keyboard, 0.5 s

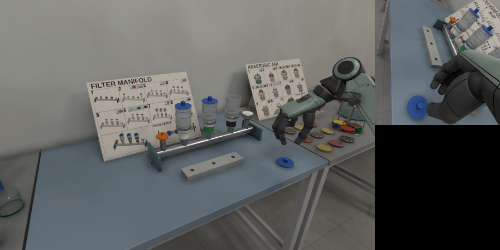R 355 369 652, 0 100 0, -98 0 17, 27, tips 19 33 148, 31 80 150, 8 79 150, -13 48 80. Camera 473, 0 43 90, 100 0 0

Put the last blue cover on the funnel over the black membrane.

> d1 f62 w1 x1
